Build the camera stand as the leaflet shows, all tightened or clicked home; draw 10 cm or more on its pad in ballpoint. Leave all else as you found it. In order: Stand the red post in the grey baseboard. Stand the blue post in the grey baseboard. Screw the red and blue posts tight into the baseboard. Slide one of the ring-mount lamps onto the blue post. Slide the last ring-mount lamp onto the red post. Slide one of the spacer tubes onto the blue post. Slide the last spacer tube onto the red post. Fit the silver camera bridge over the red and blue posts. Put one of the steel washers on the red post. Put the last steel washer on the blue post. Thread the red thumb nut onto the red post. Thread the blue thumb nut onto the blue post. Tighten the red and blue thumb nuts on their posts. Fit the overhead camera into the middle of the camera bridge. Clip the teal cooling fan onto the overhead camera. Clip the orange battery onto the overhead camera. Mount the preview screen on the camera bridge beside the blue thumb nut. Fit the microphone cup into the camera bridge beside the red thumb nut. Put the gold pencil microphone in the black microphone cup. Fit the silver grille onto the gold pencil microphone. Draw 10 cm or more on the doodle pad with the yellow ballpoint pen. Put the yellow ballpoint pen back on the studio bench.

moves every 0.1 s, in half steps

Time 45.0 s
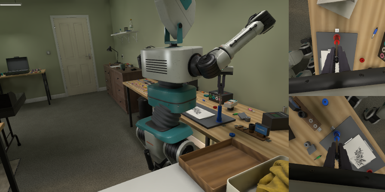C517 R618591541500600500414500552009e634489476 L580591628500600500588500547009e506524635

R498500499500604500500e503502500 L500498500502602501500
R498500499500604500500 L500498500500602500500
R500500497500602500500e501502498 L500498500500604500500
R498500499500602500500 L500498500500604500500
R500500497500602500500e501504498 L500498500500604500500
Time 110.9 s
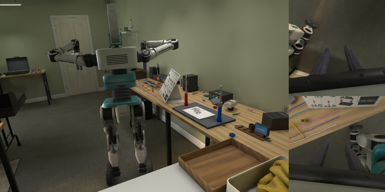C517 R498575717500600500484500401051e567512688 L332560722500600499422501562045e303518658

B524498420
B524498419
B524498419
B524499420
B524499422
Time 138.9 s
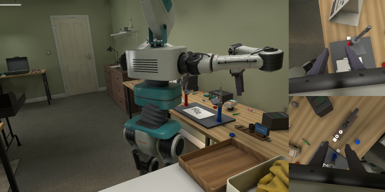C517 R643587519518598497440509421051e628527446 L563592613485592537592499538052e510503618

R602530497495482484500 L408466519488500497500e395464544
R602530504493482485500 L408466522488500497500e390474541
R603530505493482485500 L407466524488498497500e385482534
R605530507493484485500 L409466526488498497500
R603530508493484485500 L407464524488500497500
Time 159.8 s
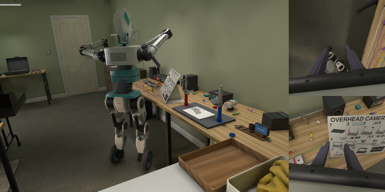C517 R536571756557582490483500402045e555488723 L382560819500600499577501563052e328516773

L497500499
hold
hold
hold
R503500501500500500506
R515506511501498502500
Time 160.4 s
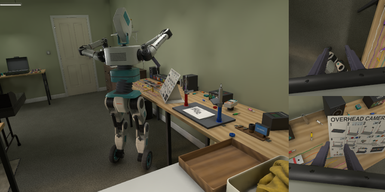C517 R536571756557582490483500401045e555488723 L382560818500600500577500564052e327516773

R533514524500496504500
R554522539498492507500
R569528550498490507500
R577530556498488507500
R578532558501488508500e527530481
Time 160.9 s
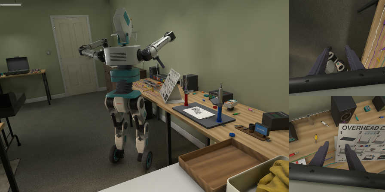C517 R551577767553585493490498401051e563496719 L382559819500600500577500564052e327516773

R579532559501488508500e522526485
R579532559501486508500e521532492
R579532559501486508500e524546495
R579532559501488508500e520550501
R579532559501488508500e511538506
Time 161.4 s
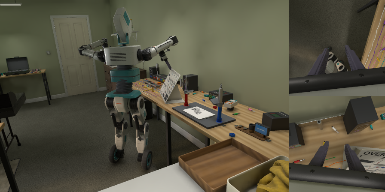C517 R573586783546589498501497400051e569507717 L382560818500600500577500564052e327516773

R579534559503486507500e503528514
R576540556502486506500
R570548554502486506500
R566556554503486507500
R563562551503486507500
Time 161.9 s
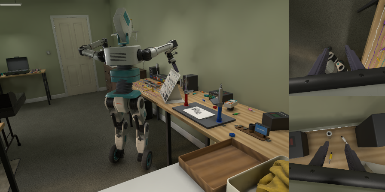C517 R593598798539592503513497401051e569516723 L382559819500600500577500564052e327516773

R557566547502488506500
R552564544502488506500
R540550536504490505500
R525534525503494503500
R510516515503496501500
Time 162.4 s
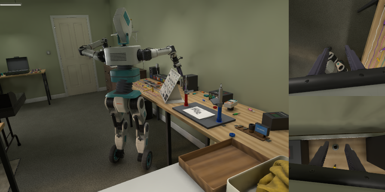C517 R606613807533594507522499403051e564529733 L382559819500600500577500564052e327516773

R502506506
hold
hold
R499514498
R497530497
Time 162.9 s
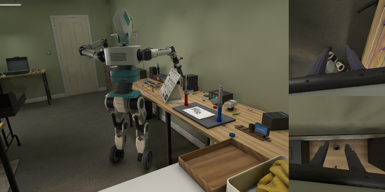C517 R606615808533594508523500403051e564530733 L382560818500600500577500564052e327516773

R497546497
R500554500502500499500
R500552500
R498542501
R498530501
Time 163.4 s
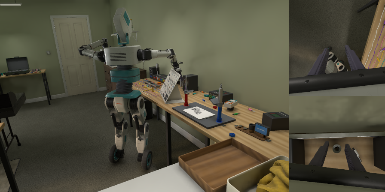C517 R606628807534594508523500403051e563537735 L382559819500600500577500564052e327516773

R500522500
R500512500
hold
hold
R500500500
R500500500500500500460
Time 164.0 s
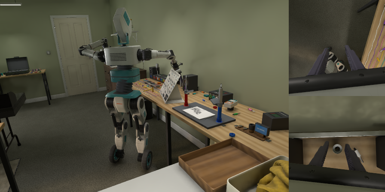C517 R606631807534594508523500403051e562539735 L382560819500600500577500564052e327516773

R500500500500500500460
R500500500500500500460
R500500500500500500462
hold
hold
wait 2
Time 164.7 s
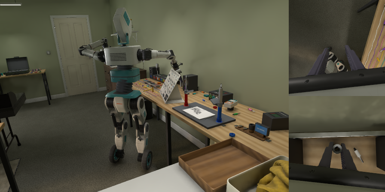C517 R606631807534594508523500403023e562539735 L382560819500600500577500564052e327516773

R500480500
R501458497
R502436489500500504500
R501424476498500507500
R500414466497500510500
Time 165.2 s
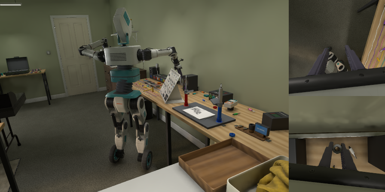C517 R606616804531595508523501403023e566531730 L382560819500600500577500564052e327516773

R499408460496500512500
R500406457495500515500e519450456
R501410452495500515500e516454459
R501418446494500513500
R501426437494500513500
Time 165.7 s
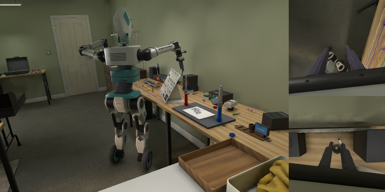C517 R606594792520598505523500403023e572519717 L382560819500600500577500564052e327516773

R503438426497500514500
R504450417497502514500
R505458408496502512500
R505464403494500513500
R505468403495500515500
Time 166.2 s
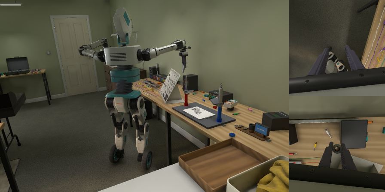C517 R607579766506600502523500403023e578516696 L382560819500600500577500564052e327516773

R505472412496500512500
R506478431497500510500
R503484454496500506500
R501492476497500503500
hold
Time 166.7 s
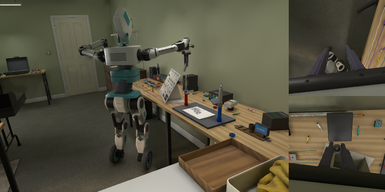C517 R608575753500600500523500403023e579518684 L382560819500600500577500564052e327516773

hold
hold
B500500497
B500500490
B500500478
R501500497 B500500466
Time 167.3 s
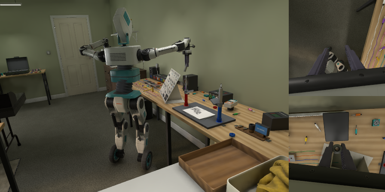C517 R610575747500600500520500402023e578518680 L386560820500600500579500561052e330516776

L503500501 B500500456
R501500497 B500500447
B500500439
L502500499 B500500432
B500500427
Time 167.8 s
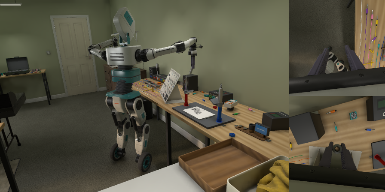C517 R617575710500600500499500400023e572518651 L414560829500600499590500543052e350516798

B500500424
R499500498 B500500423
B500500423
B500500426
R500498500 B500500430
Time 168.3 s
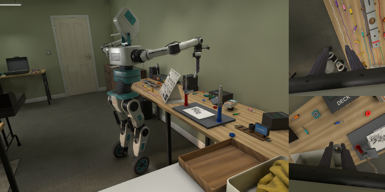C517 R614575664500600500473500404023e553519615 L450560832500600500598501518052e383515821

B500500436
B500500443
B500500451
R501500503 L499500502 B500500461
B500500472
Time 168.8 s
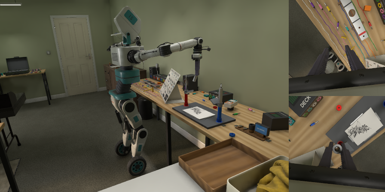C517 R602575624500600500451500413023e534519594 L481560826499600500600501494052e410515830

R501498503 L497500501 B500500484
R501498503 L497500501
L497500501
hold
hold
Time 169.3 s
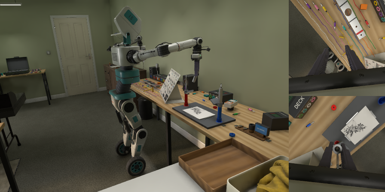C517 R600575621500600500449500414023e532518592 L484560825500600500600500492052e413516831

hold
R497488501496506498500
R493476501495512498500
R488462501491518496500
R486452502488524492500
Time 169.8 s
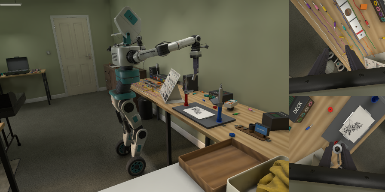C517 R599569621502600494440497420023e531517592 L484560825500600500600500492052e413516831

R485446504486528492500
R483446503486528492500
R480452504486528492500
R473460507487528490500
R464474512488528488500
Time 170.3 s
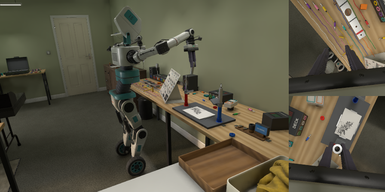C517 R593556622509598480420495440023e530514592 L484560825500600500600500492052e413516831

R456488515488528488500
R454500514490526489500
R457506513492524490500
R465508510493520492500
R476506509496514494500
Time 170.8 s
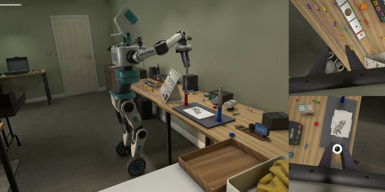C517 R582557626514594469409500459023e528515590 L484560825500600500600500492052e413516831

R489504504
R497502501500502500500
hold
hold
hold
R499502502
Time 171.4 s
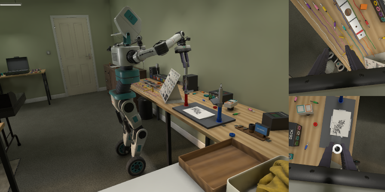C517 R581557626514594468408500461023e528515590 L484560825500600500600500492052e413516831

R501508503
R501510503
R500510500
R500510500
R500510500
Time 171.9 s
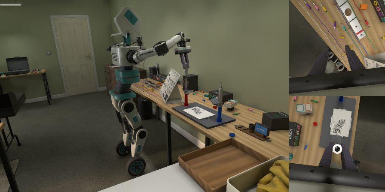C517 R581560626514594468408500460023e528516589 L484560825500600500600500492052e413516831

R500508500
R500508500
R500508500e498498499
R499510502e498496499
R499508502
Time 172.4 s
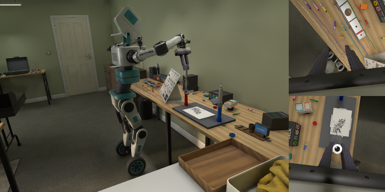C517 R581563627514594468408500461023e528516589 L484559825500600500600500492052e413516831

R500510500
R500510500
R500508500
R500504500
hold
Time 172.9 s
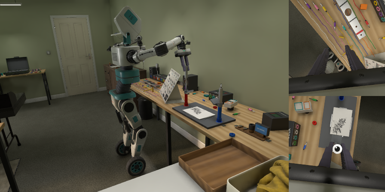C517 R581565626514594468408500461023e528516589 L484560825500600500600500492052e413516831

hold
R498518499
R498540499498500499500
R500558500
R500566500
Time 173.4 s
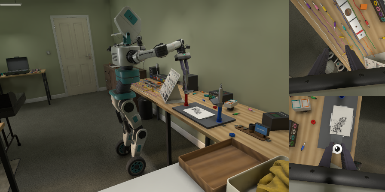C517 R581574626514594468408500461023e528519588 L484560825500600500600500492052e413516831

R500568500
R498566499
R498558499
R498544499
R498530499
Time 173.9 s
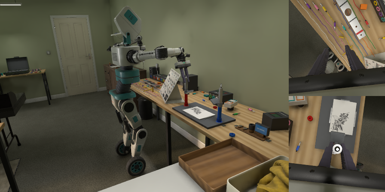C517 R581589626514594468408500460023e527523587 L484560825500600500600500492052e413516831

R500518500
R500508500
hold
hold
R498500499500500500522
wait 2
